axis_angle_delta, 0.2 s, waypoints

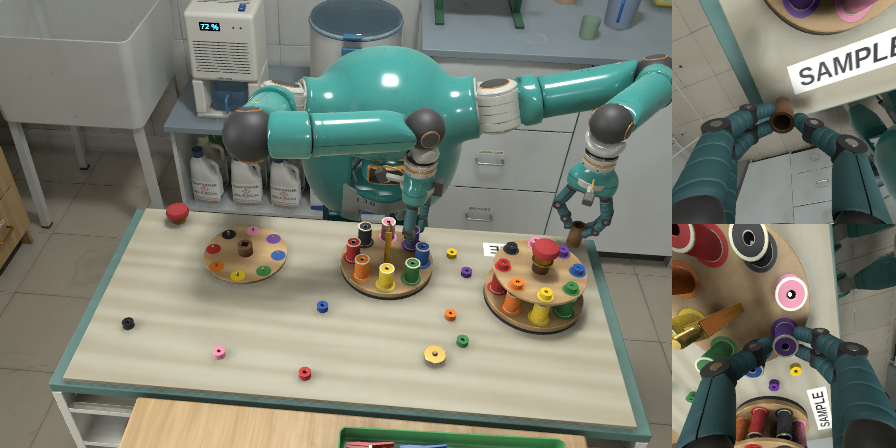R 365 28 68, 0 0 -100, -94 35 0, 20, tips 0 -19 145, 12 18 146, -12 18 146. L 353 360 67, 1 0 -100, -48 -88 0, 18, tips 0 18 144, 12 -17 146, -12 -18 146. Base. Camera 1326 -158 920, -76 3 -65, 3 100 1

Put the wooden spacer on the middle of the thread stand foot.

right position: 0.0 0.0 0.0; gripper: 2.6; thumb: 0.0 -0.4 0.0; index: 0.0 0.3 0.0; middle: 0.0 0.5 0.0
left position: 0.4 -3.3 1.3; rotation: -0.62 0.62 0.48 0.4; gripper: 0.3; thumb: 0.0 -1.5 -0.6; index: 0.0 1.3 -0.5; middle: 0.0 1.3 -0.4
base: 0.0 0.0 0.0
